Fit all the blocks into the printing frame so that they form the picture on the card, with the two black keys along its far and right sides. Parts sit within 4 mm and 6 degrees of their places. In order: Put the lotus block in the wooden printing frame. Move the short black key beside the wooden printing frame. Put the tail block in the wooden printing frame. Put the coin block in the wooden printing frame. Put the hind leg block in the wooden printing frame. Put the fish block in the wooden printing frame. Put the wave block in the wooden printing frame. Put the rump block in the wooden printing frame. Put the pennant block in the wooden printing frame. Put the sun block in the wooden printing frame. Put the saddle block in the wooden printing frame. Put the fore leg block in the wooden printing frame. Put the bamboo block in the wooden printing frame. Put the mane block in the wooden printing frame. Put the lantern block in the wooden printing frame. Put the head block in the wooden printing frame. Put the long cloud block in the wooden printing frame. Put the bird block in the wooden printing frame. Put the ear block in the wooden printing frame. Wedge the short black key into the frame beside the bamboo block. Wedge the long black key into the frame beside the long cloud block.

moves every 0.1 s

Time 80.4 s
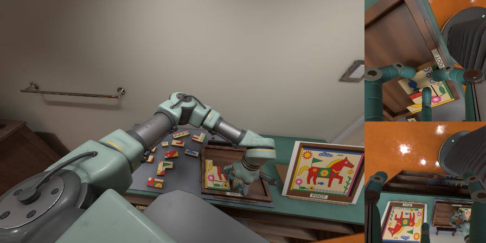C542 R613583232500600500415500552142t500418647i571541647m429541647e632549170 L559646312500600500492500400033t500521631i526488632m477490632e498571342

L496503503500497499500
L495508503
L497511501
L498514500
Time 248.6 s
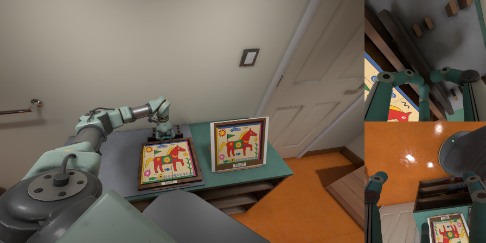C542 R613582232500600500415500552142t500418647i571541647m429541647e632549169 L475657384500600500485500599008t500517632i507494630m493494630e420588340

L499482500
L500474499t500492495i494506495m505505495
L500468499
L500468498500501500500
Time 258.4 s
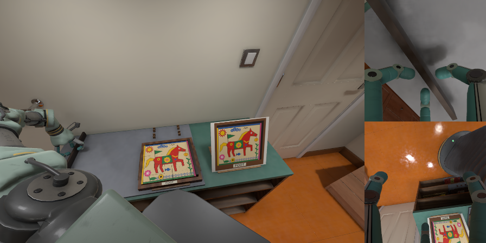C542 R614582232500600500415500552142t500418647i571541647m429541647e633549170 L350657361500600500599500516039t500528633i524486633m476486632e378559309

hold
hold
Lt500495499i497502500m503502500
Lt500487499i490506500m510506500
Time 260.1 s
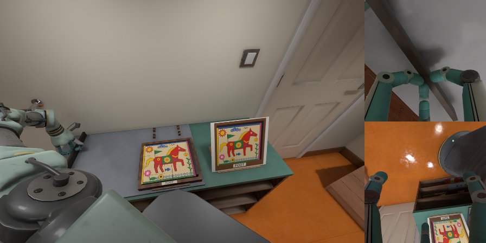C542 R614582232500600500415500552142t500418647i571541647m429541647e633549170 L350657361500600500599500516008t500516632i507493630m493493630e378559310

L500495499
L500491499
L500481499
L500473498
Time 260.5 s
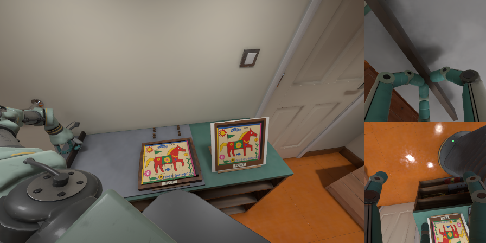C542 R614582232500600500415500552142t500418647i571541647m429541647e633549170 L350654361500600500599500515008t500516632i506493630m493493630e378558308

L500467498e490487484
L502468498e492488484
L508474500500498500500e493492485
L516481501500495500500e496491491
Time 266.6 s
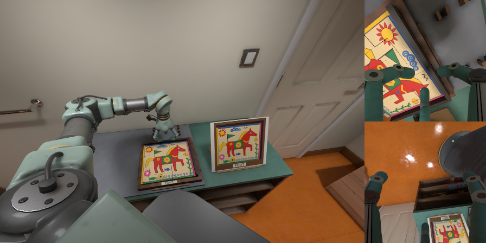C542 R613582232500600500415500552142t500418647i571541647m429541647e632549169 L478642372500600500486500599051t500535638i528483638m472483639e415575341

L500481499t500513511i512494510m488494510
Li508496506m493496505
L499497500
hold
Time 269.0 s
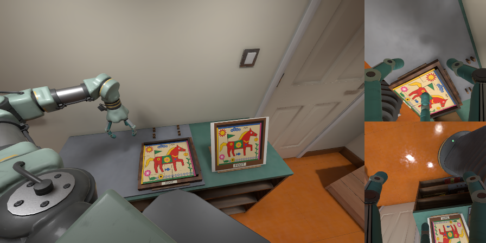C542 R614582232500600500415500552142t500418647i571541647m429541647e633549170 L429621364500600500486500599088t500552647i545474647m455474647e381556314

hold
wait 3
L500498498
hold
hold
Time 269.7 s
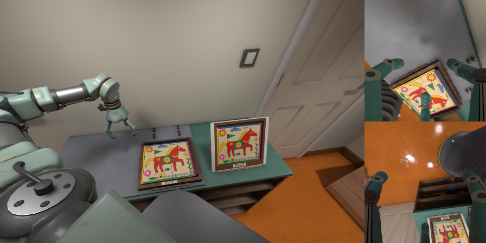C542 R613582232500600500415500552142t500418647i571541647m429541647e633549170 L429621364500600500486500599088t500552647i545474647m455474647e381556313

hold
hold
L500499499
hold
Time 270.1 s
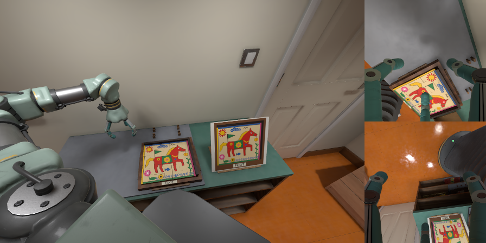C542 R614582232500600500415500552142t500418647i571541647m429541647e633549170 L429621364500600500486500599088t500552647i545474647m455474647e381556313

hold
hold
hold
hold
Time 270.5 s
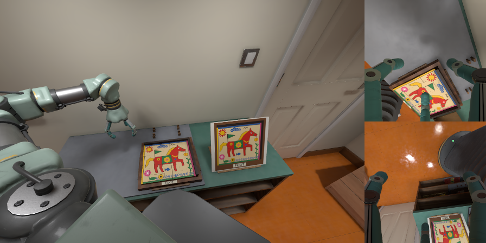C542 R614582232500600500415500552142t500418647i571541647m429541647e633549170 L429621364500600500486500599088t500552647i545474647m455474647e381556313

done
